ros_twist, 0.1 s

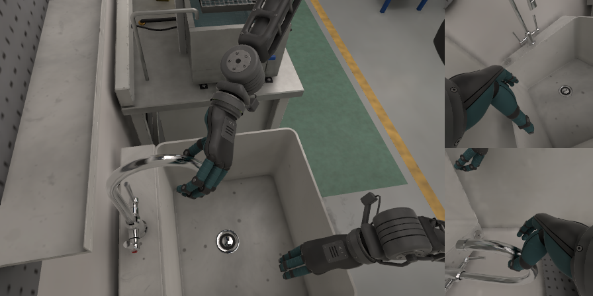R 709 116 1175, 75 19 -64, -11 98 16, 60, tips 15 10 124, 21 84 125, 4 84 125, -13 84 122. L 463 271 984, 0 0 -100, -100 0 0, 96, tips 15 12 123, 21 -106 124, 4 -106 125, -13 -107 122. Camera 710 365 1667, -13 -52 -85, -98 17 4

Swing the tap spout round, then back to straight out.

right_twist: {linear: {x: 0.000, y: 0.002, z: 0.004}, angular: {x: 0.02, y: 0.00, z: -0.03}}
right_gripper: {position: 0.059}
right_thumb: {thumb_x: 0.000, thumb_y: 0.000, thumb_z: 0.000}
right_index: {index_x: 0.000, index_y: 0.000, index_z: 0.000}
right_middle: {middle_x: 0.000, middle_y: 0.000, middle_z: 0.000}
right_ring: {ring_x: 0.000, ring_y: 0.000, ring_z: 0.000}
left_twist: {linear: {x: 0.000, y: 0.000, z: 0.000}, angular: {x: 0.00, y: 0.00, z: 0.00}}
left_gripper: {position: 0.096}
left_thumb: {thumb_x: 0.000, thumb_y: 0.000, thumb_z: 0.000}
left_index: {index_x: 0.000, index_y: 0.000, index_z: 0.000}
left_middle: {middle_x: 0.000, middle_y: 0.000, middle_z: 0.000}
left_ring: {ring_x: 0.000, ring_y: 0.000, ring_z: 0.000}
